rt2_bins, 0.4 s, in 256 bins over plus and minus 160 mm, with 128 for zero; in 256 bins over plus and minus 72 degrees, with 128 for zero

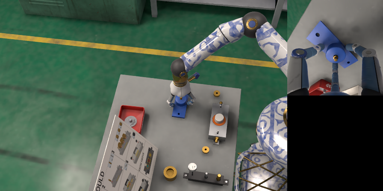R 559 -102 26, -1 0 -100, -27 96 0, 64, tips 0 -40 146, 34 20 146, -35 20 146. Base. Camera 417 793 1558, 17 -50 -85, -98 -19 -9

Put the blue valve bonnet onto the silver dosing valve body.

0 128 128 128 128 128 128 165 128 132 128 124 126 128 131 127 128 128 128 128
